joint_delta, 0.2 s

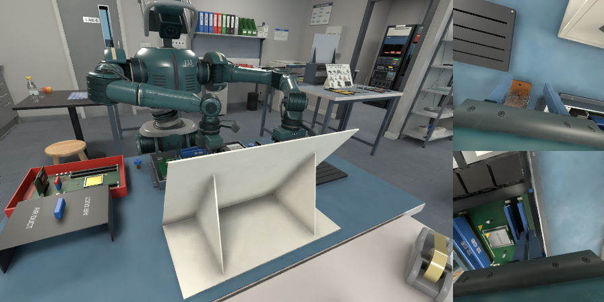R joints 90 8 -98 81 -89 82 -17, 467 26 43, 0 0 -100, 100 0 0, 5. L joints 91 45 -97 78 -88 84 33, 542 289 56, -1 0 -100, 0 -100 0, 63. Torso joints 400. Base. Camera 1068 -214 419, -80 40 -44, 43 90 5

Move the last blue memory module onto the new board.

R500500500500500500500510 B500500500
